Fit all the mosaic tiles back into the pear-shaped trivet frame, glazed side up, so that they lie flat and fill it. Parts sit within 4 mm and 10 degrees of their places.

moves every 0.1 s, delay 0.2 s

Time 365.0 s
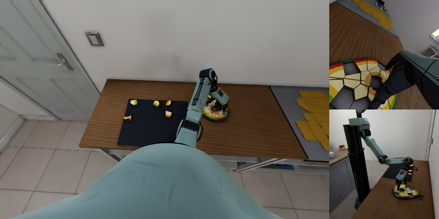C556 R583682384500600500588500452064t519499650i519611650m508553590r487548580e525640315

R446501528500494501500t500502498i500489492
R443501527500494501500t500506499i501490487
R440501524500495501500t500508499i501496491
R438501522500494500500t500509496i501497492
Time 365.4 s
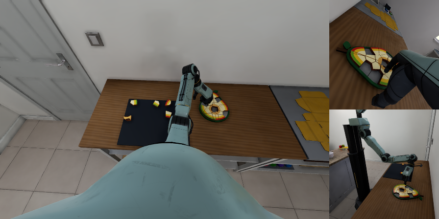C556 R559683396500600500591500459050t520505649i520595642m508553590r487548580e514637320

R436501520500494500500t500510488i501497494
R434502516500494501500t502511484i501498497
R433502512501495501500t501507496i501497498m500500499r500500499
R432502509501495501500t499498501i500500499m499500500r500500501
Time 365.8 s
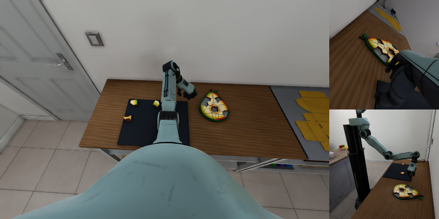C556 R527684405501600500595499468033t521520635i521592634m508553590r487548580e501634325

R433501506500494501500t500500496r500500501
R433501502500494501500t500502496i500499500r500500499
R433501499500495501500t500500497i500501500r500500499
R434502496500494501500t500500497
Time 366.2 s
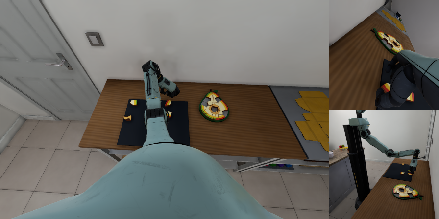C556 R501684407501600500597500475032t521521634i521591633m507553589r487548580e486631326

R436502493500494501500i500501500r500500501
R439501490500495500500
R440501488500495500500
R442502487499494501500
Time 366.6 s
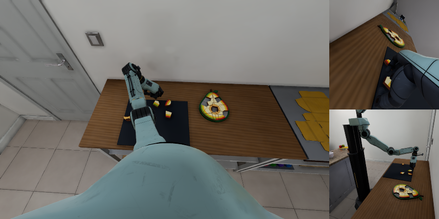C556 R472685404501600500599499484032t521521631i521592633m507553589r487548580e472628324

R446501487500494501500
R455502488500495501500
R466504490500496501500
R478504494
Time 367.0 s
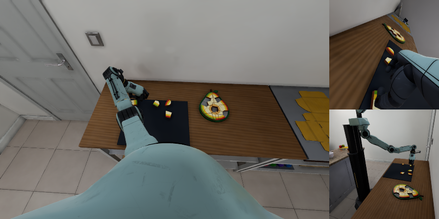C556 R449686398501600500600499492032t521521631i521591633m507553589r487548580e460624321

R487505496500499501500
R495504498
hold
hold
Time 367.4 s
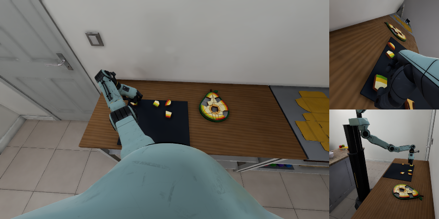C556 R442688396500600501600500494032t521521631i521591633m507553589r487548580e457623320

hold
hold
hold
R501500500
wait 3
R500504500500499500500
